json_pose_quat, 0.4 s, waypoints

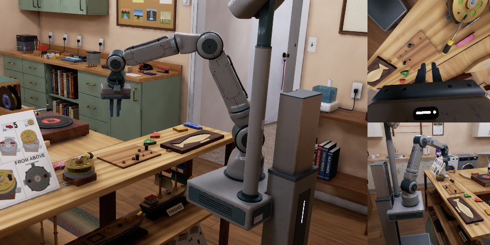R 488 321 224, 21 -10 -97, 47 88 2, 14. Base. Camera -832 1264 658, 67 -68 -28, -70 -71 4
{"arm": {"position": [0.488, 0.321, 0.224], "rotation": [0.116, 0.241, 0.963, -0.021], "gripper": 0.014}, "base": [0.000, 0.000, 0.000]}

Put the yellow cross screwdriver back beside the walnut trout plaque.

{"arm": {"position": [0.489, 0.318, 0.224], "gripper": 0.006}}
